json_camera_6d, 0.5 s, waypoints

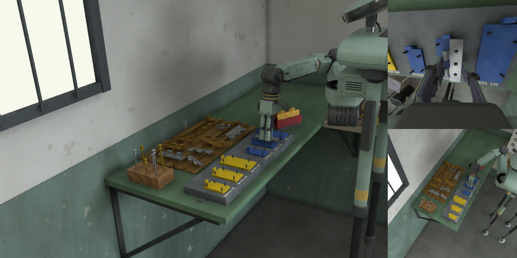R 304 25 1730, -4 97 24, 57 -18 81, 39. Base. Camera 768, -6 -92 -38
{"arm": {"position": [0.304, 0.025, 1.730], "rotation": [-0.824, -0.164, 0.543, 0.566, -0.175, 0.806], "gripper": 0.039}, "base": [0.000, 0.000, 0.000]}

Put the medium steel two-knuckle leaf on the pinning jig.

{"arm": {"position": [0.305, 0.037, 1.735], "rotation": [-0.824, -0.163, 0.543, 0.565, -0.176, 0.806], "gripper": 0.029}, "base": [0.000, 0.000, 0.000]}
